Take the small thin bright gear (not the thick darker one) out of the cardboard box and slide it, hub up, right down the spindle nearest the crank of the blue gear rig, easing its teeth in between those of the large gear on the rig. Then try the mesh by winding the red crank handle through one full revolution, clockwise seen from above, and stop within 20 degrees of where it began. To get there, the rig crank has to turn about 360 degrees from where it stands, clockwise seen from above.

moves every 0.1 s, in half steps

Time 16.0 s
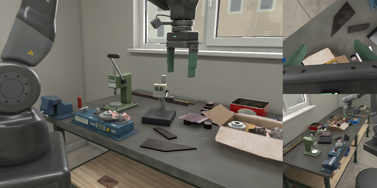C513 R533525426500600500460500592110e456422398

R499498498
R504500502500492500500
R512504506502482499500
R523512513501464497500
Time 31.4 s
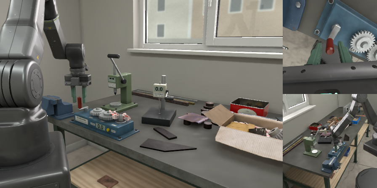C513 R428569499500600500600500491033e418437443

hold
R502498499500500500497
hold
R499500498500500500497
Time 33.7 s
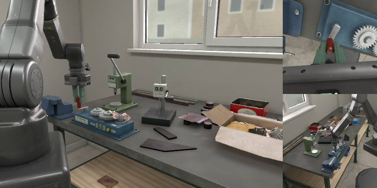C513 R427569501500600500595500468018e417438444

R489498520502570499500
R491498526502582499500
R496498529500588500500
R500498529500590500500
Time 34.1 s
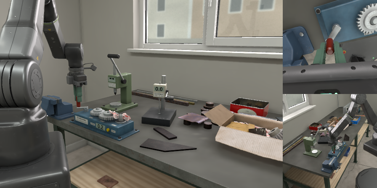C513 R425569506500600500560500420018e416440446

R505498528500590500500
R509498528500588500500
R515498526500588500500
R520498522500588500500
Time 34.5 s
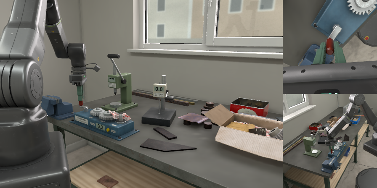C513 R427569511500600500499500400018e417442449

R524498520500588500500
R527498515500588500500
R528498510500590500500
R531498506500590500500
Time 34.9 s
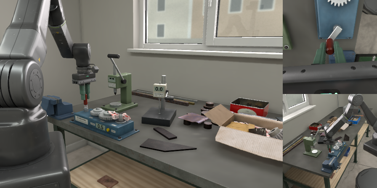C513 R432569514500600500438500422018e420443451

R532498500500588500500
R533498495500588500500
R531498488500588500500
R529498485502588499500
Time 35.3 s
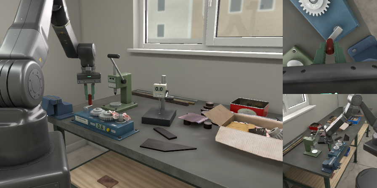C513 R438569513500600500403500475018e423443451

R525498480502588499500
R522498475500588500500
R517498471500588500500
R513498469500588500500
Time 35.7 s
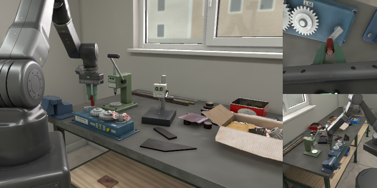C513 R442569509500600500408500539018e425442449

R507498468500588500500
R502498467500588500500
R495498467500590500500
R490498468500590500500
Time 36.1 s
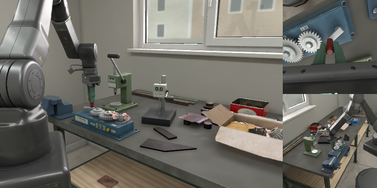C513 R441569503500600500452500587018e425439446

R485498471500588500500
R480500475501588502500
R476500480501588502500
R474500484500588500500
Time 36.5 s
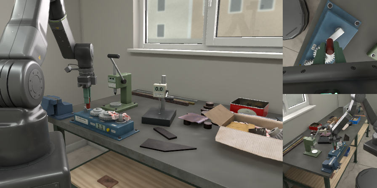C513 R438569499500600500515500599018e423437443

R472500488500588500500
R469500494500588500500
R468500500500588500500
R469498504501586502500
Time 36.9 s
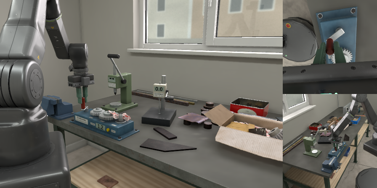C513 R432569498500600500572500570018e420437443

R474498508501576502500
R480498509501564502500
R485498510500548500500
R488498508500534500500
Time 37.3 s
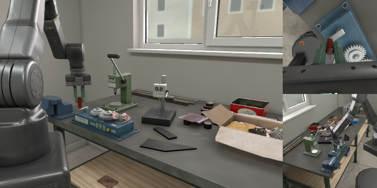C513 R428569500500600499594500533018e418438443

R493498505503518501500
hold
hold
R499498498500498500500
R499498498500498500532
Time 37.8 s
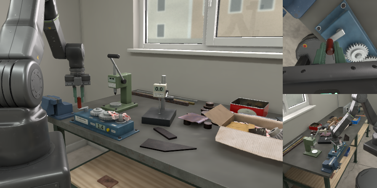C513 R428569500500600500596500528018e418438443

hold
hold
hold
R500500500
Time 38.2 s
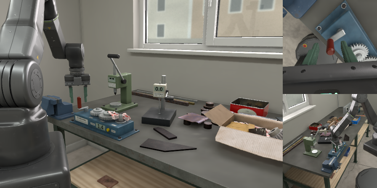C513 R427569500500600500596500528050e417437443

hold
R501498497
R501486497
R501472497
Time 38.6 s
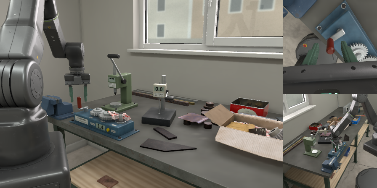C513 R427567500500600500596500529050e417437443

R502452499
R502438499
R502430499
R501432497
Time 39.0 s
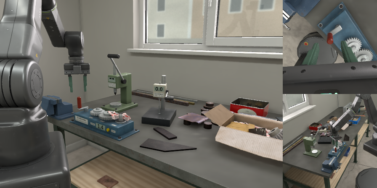C513 R428554500500600500596500529050e418432435

R499446498
R499464498
R500482500
hold
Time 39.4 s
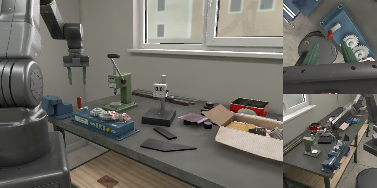C513 R427548500500600500596500529050e419429430

hold
R501500497
hold
hold
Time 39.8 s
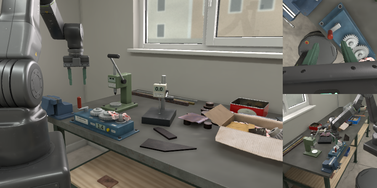C513 R427548500500600500596500529050e419429430

hold
hold
hold
hold
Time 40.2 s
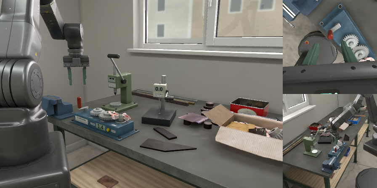C513 R427548500500600500596500529050e419429430

done
